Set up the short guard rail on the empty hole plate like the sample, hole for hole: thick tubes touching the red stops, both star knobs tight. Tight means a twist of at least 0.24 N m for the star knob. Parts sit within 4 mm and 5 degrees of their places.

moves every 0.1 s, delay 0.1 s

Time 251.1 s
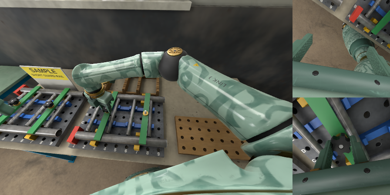C551 R453607316501600500592499461034e523539312 L404550275500600499596501526110e373503210 E485551

hold
R499499500500502501520
hold
hold
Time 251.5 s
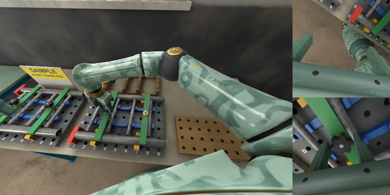C551 R453606316500600500591500459054e524539312 L404550275500600499596501526110e373503210 E485551

hold
hold
hold
R500486500500500500504
R503474500500499500500
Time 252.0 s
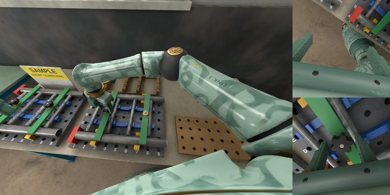C551 R453606316500600500591500459054e524539312 L404550275500600499596501526110e373503210 E485551

R521474504500494500500
R541482509500489500500
R553492512500485500500
R559501513500483499500e557506516
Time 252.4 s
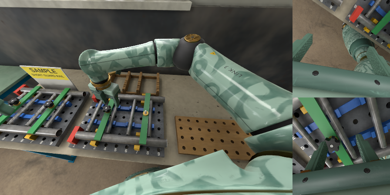C551 R464596318499600501595501469058e533532316 L404551275500600499596500526110e373503210 E485551

R561506513500483499500
R561507513500483499500
R561507513500483499500
R561507513500483499500
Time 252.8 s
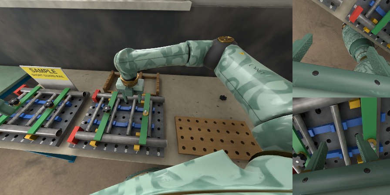C551 R490599324499600501600501495058e559535321 L404551275500600499596500526110e373504210 E485551

R561508513500483499500
R562507512499483499500e556512487
R561507512500483499500e555512482
R562507513500483498500e552511478
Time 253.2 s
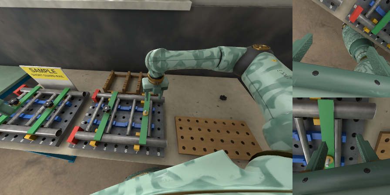C551 R516601329499600500598501520058e585539318 L404550275500600499596500526110e373503210 E485551

R562507513500483498500e548507475
R561508513500483499500
R560507513500483499500
R561506513500483499500
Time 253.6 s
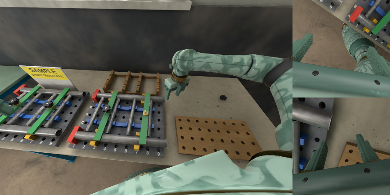C551 R543604335499600500589501545058e606543307 L404550275500600499596500526110e373503210 E485551

R561507512500483499500
R561507512500483499500
R560506513501483499500
R559506513501483499500
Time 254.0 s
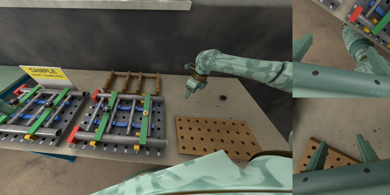C551 R569607340499600499575501566058e621543293 L404550275500600499596500526110e373503210 E485551

R560506512500483499500
R560506512500483499500
R560506513501483499500
R559506513501483500500
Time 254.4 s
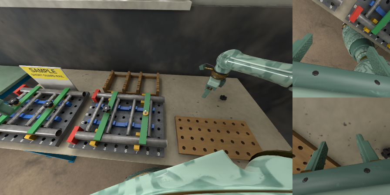C551 R595610346500600499556501583058e628542284 L404550275500600499596500526110e373503210 E485551

R559506513501483500500
R559507512501484499500
R557507512501484499500
R554508511500484499500
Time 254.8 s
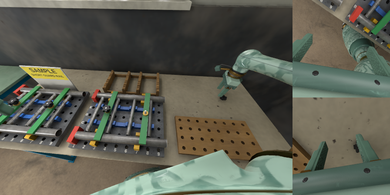C551 R622613351499600500533500594058e630542281 L404550275500600499596500526110e373503210 E485551

R544512510500487499500
R532517507501491499500e492506512
R517518504501495499500
R505515502
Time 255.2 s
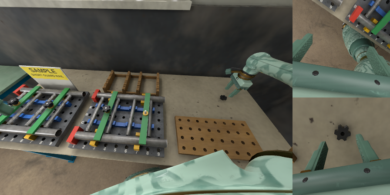C551 R639618354499600499517501599058e626545285 L404550275500600499596501526110e373503210 E485551

R499510501
hold
hold
hold
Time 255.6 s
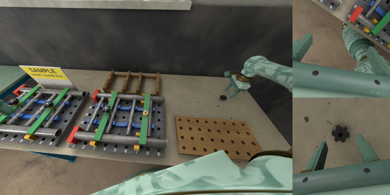C551 R640622355500600500516500599058e625547287 L404550275500600499596501526110e373503210 E485551

hold
hold
R499506500500492500500
R498514499500485500500
R498518499500489500500
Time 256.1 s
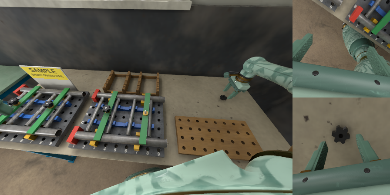C551 R639624355500600500508500600058e625547287 L404550275500600499596501526110e373503210 E485551

R500519499500496500500
R500517500
R500514500
R500507500
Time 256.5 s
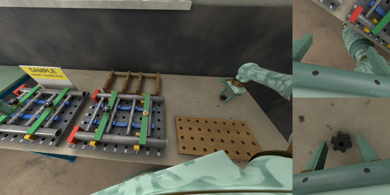C551 R639632355500600500501500600058e623551289 L404550275500600499596501526110e373503210 E485551

R500502500
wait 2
R500499500500500500460
R500499500500500500460
R500500499501500500460
R500500499
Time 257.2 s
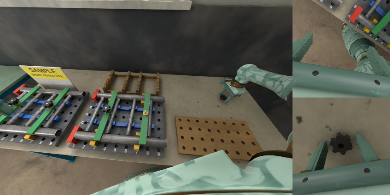C551 R639633355500600500501500600058e622552289 L404550275500600499596501526110e373503210 E485551

R500499499500500500460
R500499500500500500490
R500500500500500500490
R500500500500500500490
hold
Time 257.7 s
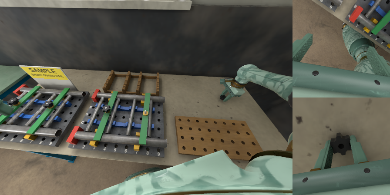C551 R639633354500600500501500600034e623552289 L404550275500600499596501526110e373503210 E485551

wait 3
R500490499
R498480499500499500500
R489474496500494500500
R476473492500487500500
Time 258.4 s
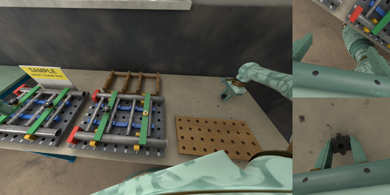C551 R639629354500600501500499600034e624550288 L404550275500600499596501526110e373503210 E485551

R462477487500479500500
R450483483499473500500
R444485481499470501500
R443486481499470501500
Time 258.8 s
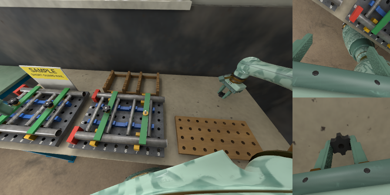C551 R623620350501600501471499596034e630544280 L404550275500600499596501526110e373503210 E485551

R443487481499470501500
R443487481500469501500
R443487481500469501500
R443488481499469500500e493499513
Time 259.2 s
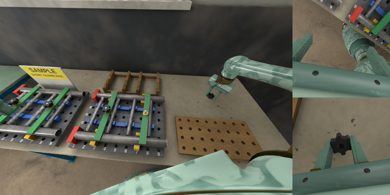C551 R599614342500600501432499573034e631542278 L404550275500600499596501526110e373503210 E485551

R442488481499469500500e490502517
R442487481500469500500e487505520
R443488480499470501500
R442487481499470501500
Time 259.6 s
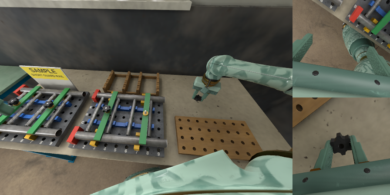C551 R574609334500600501406500535034e627544285 L404550275500600499596501526110e373503210 E485551

R443487481500470500500
R443486480500469500500
R444487481499470501500
R444487481499470501500
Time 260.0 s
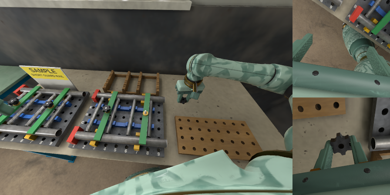C551 R549603325500600500401500489034e616547298 L404550275499600499596501526110e373503210 E485551

R444487481500470500500
R444487481500471500500
R445488481500471501500
R449490482500473501500
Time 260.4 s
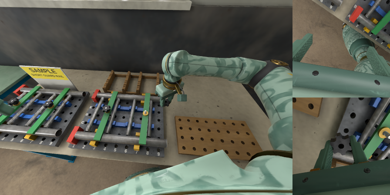C551 R524597317500600499416500446034e596547312 L404550275499600499596501526110e373503210 E485551

R456495484500477501500
R466501488500482501500
R479508493500488501500
R491512497500495500500
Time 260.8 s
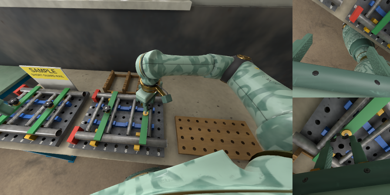C551 R505595311500600499440499420034e577548319 L404550275499600499596501526110e373503210 E485551

R498508499
hold
hold
R500502501
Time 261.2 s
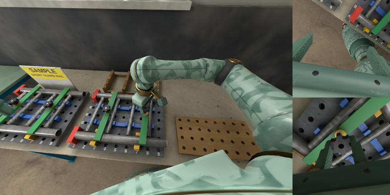C551 R503599310500600499444499417034e574551319 L404550275500600499596501526110e373503210 E485551

R500504501
R500505501
R500505500
R500504499
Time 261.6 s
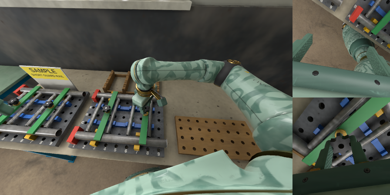C551 R502600311500600499443499418034e574552318 L404550275500600499596501526110e373503210 E485551

R500504499
hold
hold
hold
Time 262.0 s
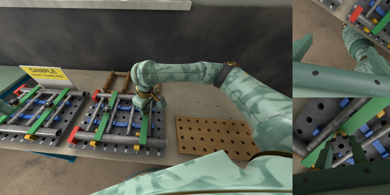C551 R502602311500600499443499418034e574553318 L404550275500600499596501526110e373503210 E485551

R501503500
R501506500
R500507500
R500507500
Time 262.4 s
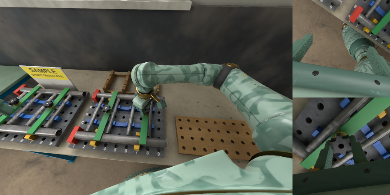C551 R503604311500600499443499418034e574554318 L404550275500600499596501526110e373503210 E485551

hold
hold
hold
R500502500499522500500
R500502500499544500500
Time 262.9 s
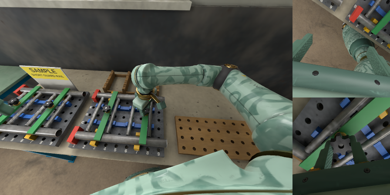C551 R502605311500600499443499418034e574555318 L404550275500600499596501526110e373503210 E485551

R500502500499553499500
R500502499499554499500
R500502499499554499500e500491502
R500502499499554500500
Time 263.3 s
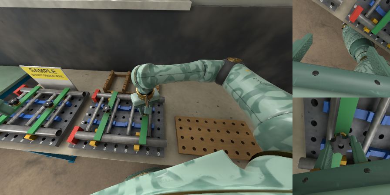C551 R502605311500600499403500476034e574549319 L404550275500600499596501526110e373503210 E485551

R499502499499553500500
R499502499499554500500
R499502499499554500500
R499502499499554499500
